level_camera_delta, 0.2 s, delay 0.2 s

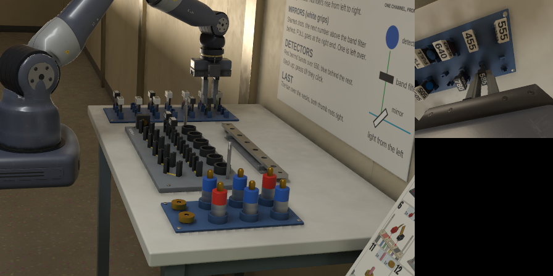R 33 447 1848, 1 100 0, 96 -1 28, 15. Base. Camera 505, 2 29 96, 100 -6 0

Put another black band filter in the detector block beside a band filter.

R499474499500500500485 B500500500
